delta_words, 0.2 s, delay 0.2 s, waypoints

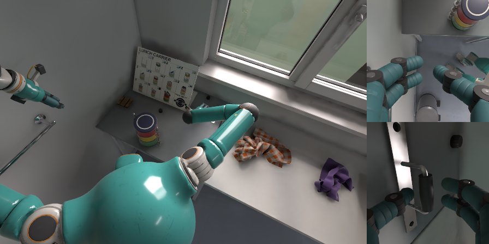R 163 947 676, 45 65 62, 38 -76 53, 33, tips 0 -26 145, 12 24 147, -12 24 146. L -425 524 397, 12 95 30, 89 3 -46, 12, tips 0 15 145, 12 -14 147, -12 -14 147. Base. Camera 997, 3 85 53, 100 -4 0

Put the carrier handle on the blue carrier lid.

R left 1 up 1 near 1 close 13t500508500i500492500m500494500 L up 1 away 1 tipnear 1 close 1t500500500i500500500m500500500 B500500501
